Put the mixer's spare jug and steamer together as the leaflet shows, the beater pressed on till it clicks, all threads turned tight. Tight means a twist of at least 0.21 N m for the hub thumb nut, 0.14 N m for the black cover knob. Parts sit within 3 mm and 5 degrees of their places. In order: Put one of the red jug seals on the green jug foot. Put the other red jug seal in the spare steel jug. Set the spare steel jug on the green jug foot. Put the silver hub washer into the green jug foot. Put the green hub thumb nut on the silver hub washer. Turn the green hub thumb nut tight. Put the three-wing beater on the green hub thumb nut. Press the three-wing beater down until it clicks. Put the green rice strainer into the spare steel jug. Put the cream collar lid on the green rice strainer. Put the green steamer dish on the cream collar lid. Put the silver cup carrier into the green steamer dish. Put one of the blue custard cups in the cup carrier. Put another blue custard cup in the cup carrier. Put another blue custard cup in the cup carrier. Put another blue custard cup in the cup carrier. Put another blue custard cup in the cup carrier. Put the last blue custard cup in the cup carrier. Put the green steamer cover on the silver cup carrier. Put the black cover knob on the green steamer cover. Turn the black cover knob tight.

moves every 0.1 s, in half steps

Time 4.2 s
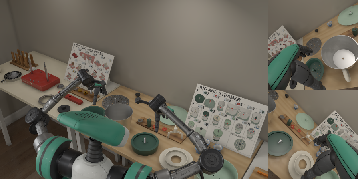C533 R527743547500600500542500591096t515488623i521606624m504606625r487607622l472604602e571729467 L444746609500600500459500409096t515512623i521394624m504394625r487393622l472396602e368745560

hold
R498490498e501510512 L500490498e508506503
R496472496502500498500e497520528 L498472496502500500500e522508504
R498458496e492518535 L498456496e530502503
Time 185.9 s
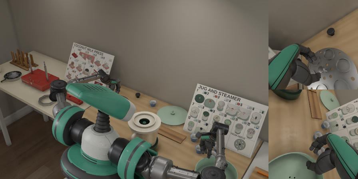C533 R587785536506597478475522594030t515524624i524570625m506569625r490540566l478539560e569734444 L459792690501600500453500412037t515479625i524428626m506427626r490460566l479461560e387732609

R504538504
R504556504
R502558502
R500552500
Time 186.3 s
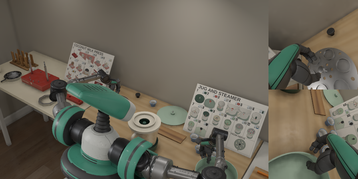C533 R588796537506597478475523594030t515524624i524570625m506569625r490540566l478539560e570735445 L459792690500600500453500412037t515479625i524428626m506427626r490460566l479461560e387732609

R498540498
R498522498
hold
hold
Rt500502500i500498500m500498500
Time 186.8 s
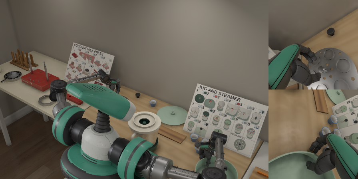C533 R588800536506597478475523594030t515524624i524570625m506569625r490540566l478539560e570736446 L459792690501600500453500412037t515479625i524428626m506427626r490460566l479461560e387732609

Rt500504500i500496500m500496500
Rt500504500m500496500
Rt500504500i500496500m500496500
Rt500503500i500496500m500496500
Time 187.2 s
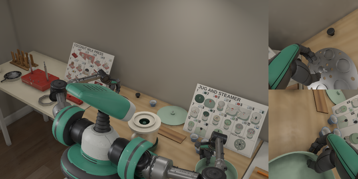C533 R588800536506597478475523594020t515529624i524565625m506564625r490540566l478539560e570736446 L459792690500600500453500412037t515479625i524428626m506427626r490460566l479461560e387732609

Rt500503500i500496500m500496500
Rt500503500i500496500m500496500
Rt500503500i500496500m500495500
Rt500503500i500496500m500495500
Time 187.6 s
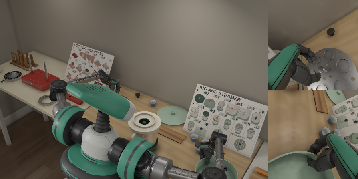C533 R588800536506597478475523594011t515533624i524559625m506558625r490540566l478539560e570736446 L459792690500600500453500412037t515479625i524428626m506427626r490460566l479461560e387732609

Rt500504500i500496500m500495500
Ri500496500m500495500
Rt500504500i500495500m500495500
Rt499504500i500495500m501500500
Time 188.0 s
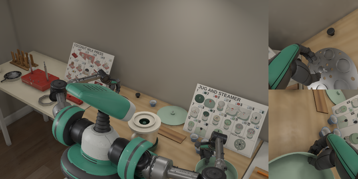C533 R588800537506597478475523594002t515537624i524554625m506553626r490540566l478539560e570736446 L459792690500600500453500412037t515479625i524428626m506427626r490460566l479461560e387732609

Rt499504500i500495500m500502500
Rt501507498i499497499m500495498
Rt503524489i497489494m499486493r500500498l501501498
Rt506538477i495481489m498480488r500500497
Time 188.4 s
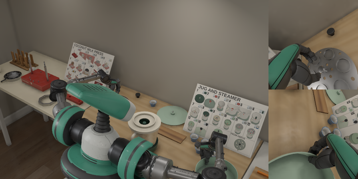C533 R588800536506597478475523594000t516540624i524552625m508552625r490540565l479540558e570736446 L459792690500600500453500412037t515479625i524428626m506427626r490460566l479461560e387732609

Rt506541474i495479488m497479487r500500497l501500497
Ri495479489m496479487r500500497l500500498
R500498500498500500500r500500497l500500498
Rr500500497l500500498
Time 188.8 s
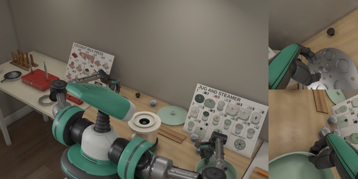C533 R588800536506597478475523594000t515540623i523551625m506552625r490540561l479540556e570736446 L459792690500600500453500412037t515479625i524428626m506427626r490460566l479461560e387732609

Rt507540474r500500497l501501498
hold
R500496500r500501497l500501498
R498486502
R496472504
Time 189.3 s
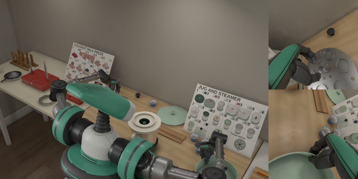C533 R588799537506597478475523594000t515540623i523551625m507552625r490541558l478541553e570736446 L459792690500600500453500412037t515479625i524428626m506427626r490460566l479461560e387732609

R485458512r500501499l500501498
R471448523
R454438537
R443434548m497478486r499501499
